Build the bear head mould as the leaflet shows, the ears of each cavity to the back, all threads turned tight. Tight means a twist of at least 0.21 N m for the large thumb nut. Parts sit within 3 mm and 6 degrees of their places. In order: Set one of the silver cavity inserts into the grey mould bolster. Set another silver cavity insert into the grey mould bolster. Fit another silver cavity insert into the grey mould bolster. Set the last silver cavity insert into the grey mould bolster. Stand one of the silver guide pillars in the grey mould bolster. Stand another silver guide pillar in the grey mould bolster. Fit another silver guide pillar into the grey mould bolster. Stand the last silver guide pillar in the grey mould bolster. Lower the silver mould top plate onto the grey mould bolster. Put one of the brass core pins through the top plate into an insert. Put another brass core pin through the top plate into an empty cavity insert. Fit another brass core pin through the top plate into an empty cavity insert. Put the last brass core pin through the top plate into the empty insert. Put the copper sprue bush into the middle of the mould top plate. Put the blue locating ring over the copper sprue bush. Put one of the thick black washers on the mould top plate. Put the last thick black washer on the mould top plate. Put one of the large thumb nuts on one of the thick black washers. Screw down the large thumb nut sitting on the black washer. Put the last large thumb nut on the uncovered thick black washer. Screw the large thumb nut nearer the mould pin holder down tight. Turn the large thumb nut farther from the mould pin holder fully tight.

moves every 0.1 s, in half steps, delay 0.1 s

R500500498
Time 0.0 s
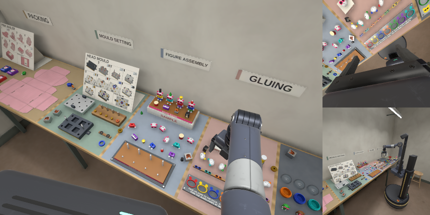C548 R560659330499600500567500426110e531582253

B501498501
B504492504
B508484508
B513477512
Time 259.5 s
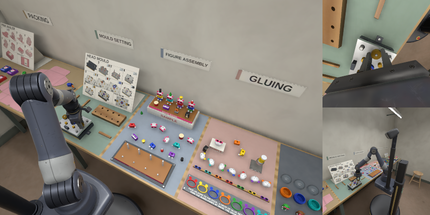C548 R383716413500600499512499401029e399596358

R500500498500610500500
R502500499500610500500
R502500499500606500500
R502500499500588500500
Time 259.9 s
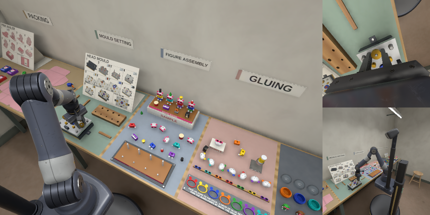C548 R383716413499600499435499424029e399596358

R502500499500564500500
R502500499500534500500
R502500499500512500500
hold
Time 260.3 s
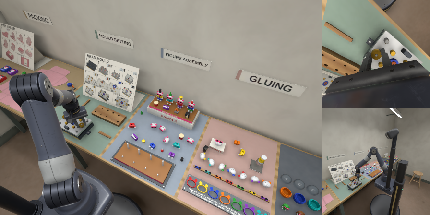C548 R383716413499600500410499455029e399596358

hold
R500500498500476500510
R500500498500448500508
R502498500500422500500
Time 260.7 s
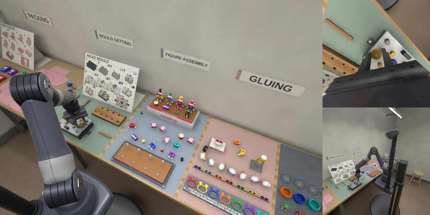C548 R383717413499600499416499445038e399596358

R502498500500402500500
R500498498500392500500
R500498498500390500500
R500498498500390502500
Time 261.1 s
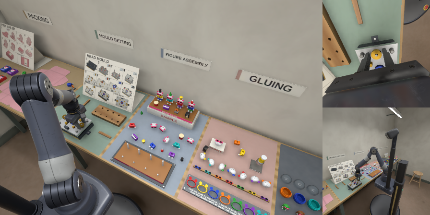C548 R383716413500600499475499403037e399596358

R500500498500390502500
R502500499500390500500
R502498499500390500500
R500498498500390500500
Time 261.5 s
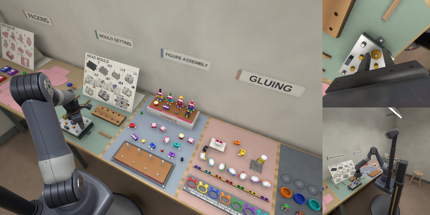C548 R383717413500600499556499417037e399596358

R500498498500390500500
R500498498500390500500
R502498499500394500500
R502500499500414500500
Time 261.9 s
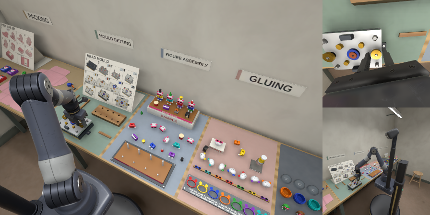C548 R383716413500600499599500485037e399596358

R500500498500438500463
R500500498500474500500
R500498498500504500500
R502498499500516500500
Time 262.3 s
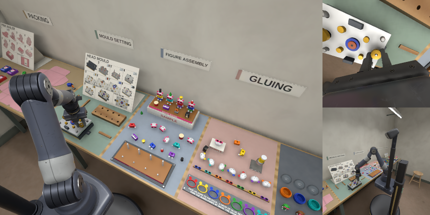C548 R383717413500600499598500521027e398596358

R502498499500520500500
R502498499500530500500
R502498499500542500500
R502498499500546500500
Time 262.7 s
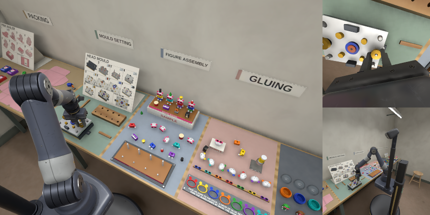C548 R383717413500600499600500501027e398596358

R502498499500546500500
R502498499500546500500
R502498499500546500500
R502498499500548500500
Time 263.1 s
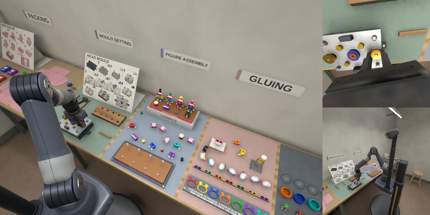C548 R383717413500600499595499468027e398596358

R502498499500546500500
R500498498500488500500
hold
hold
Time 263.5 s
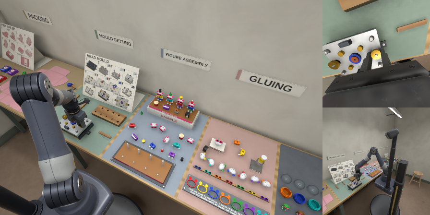C548 R383717413500600499591500459027e398596358

hold
hold
R502498499500502500500
R502498499500506500500
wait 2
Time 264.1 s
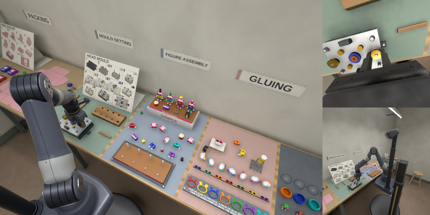C548 R383717413500600499591500459027e398596358

R500498498500504500511
hold
hold
hold
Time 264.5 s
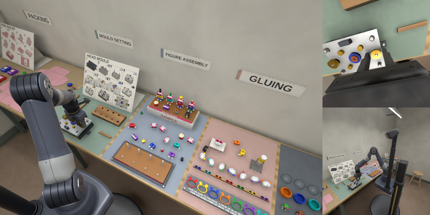C548 R383716413500600499591500458038e398596358

hold
R502488499
R500476500500498500500
R491466504500492500500
R479462509500482500500
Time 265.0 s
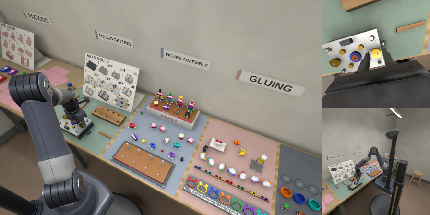C548 R383714413500600499591499458038e399595357

R460474519500466500500
R440490529500448500500
R423500539500434500500
R413500545501426502500
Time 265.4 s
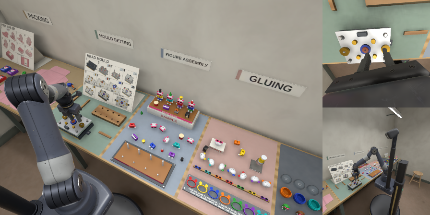C548 R374709417500600499598499482038e395596357

R419500540501430502500
R433504533500442502500
R454520522500460500500
R474536512502476500500
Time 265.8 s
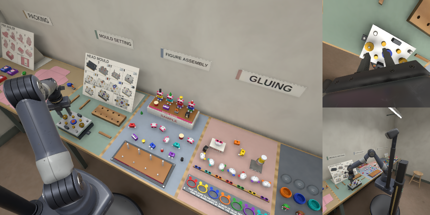C548 R357709427500600499594500533038e386604364

R488534505
R498522501
R500510498
R503504497500500500500
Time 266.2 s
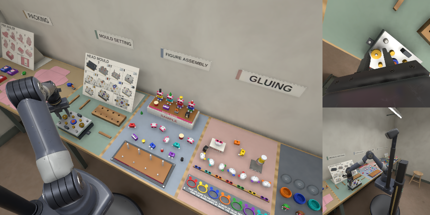C548 R353716429500600500590500543038e383608367

hold
R500498498
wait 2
R502498499500500500462
hold
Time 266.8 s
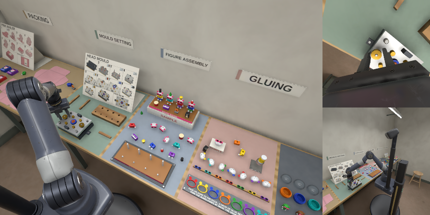C548 R353717428500600499590500543038e383608367

hold
hold
R500498498500510500500
R500498498500528500500
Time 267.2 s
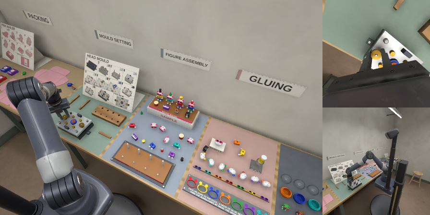C548 R353717428500600499590500543029e383608367

R500498498500542500500
R500498498500546500500
R500498500500546500500
R500498500502546500500
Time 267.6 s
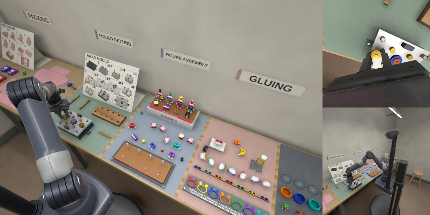C548 R353717428500600499599500517028e383608367

R502498500502546500500
R502498499500546500500
R502498499500544500500
R502498499500544500500
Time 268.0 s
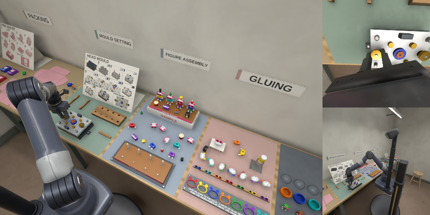C548 R353717428500600499598500482028e383608367

R502498499500546500500
R502498499500546500500
R502498499500546500500
R502498499500546500500
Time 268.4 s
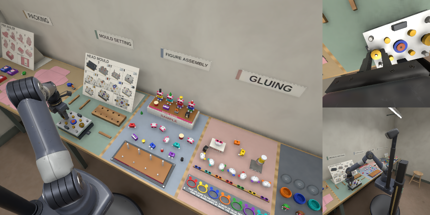C548 R353717428500600499586500450028e383608367

R502498499502544500500
R502498499502544500500
R502496499500546500500
R502496499500546500500
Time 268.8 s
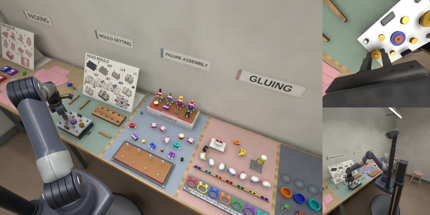C548 R353717428500600499564500423028e383608367

R502496499500546500500
R502496499500546500500
R502496499500546500500
R502496499500546500500
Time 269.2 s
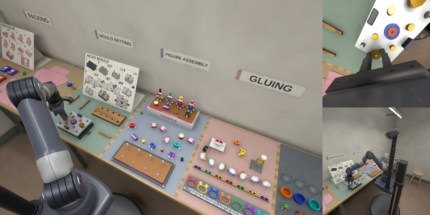C548 R353717428500600499534499406028e383608367

R502496499500540500500
R502496499500528500500
R500498498500488500500
hold
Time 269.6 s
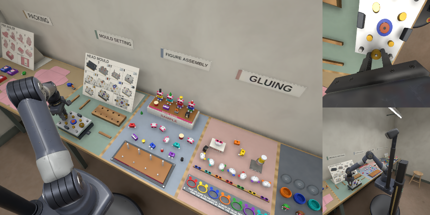C548 R353717429500600499507499400029e383608368

R500498498
R500498498500500500500
hold
R500498498500502500500
R500498498500506500500
R500498498500508500500
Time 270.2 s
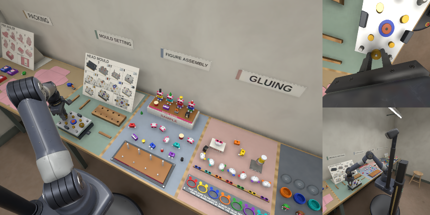C548 R353717428500600499516499401028e383609368

hold
hold
R500498498500504500510
hold
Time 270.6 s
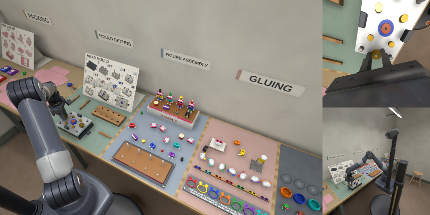C548 R353717429500600499514499401028e383609368

hold
hold
R502496499
R502488499
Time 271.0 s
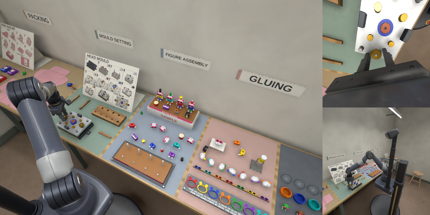C548 R353717428500600499512499401038e383609368

R503472497
R508448492
R517428479
R531416466
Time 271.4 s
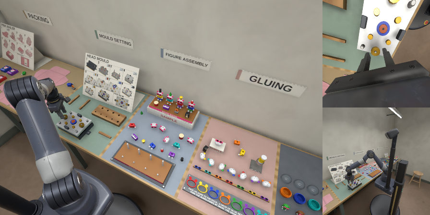C548 R354708427500600499512499401038e384605365

R537420455
R537436455
R532456462500500500522
R522478476
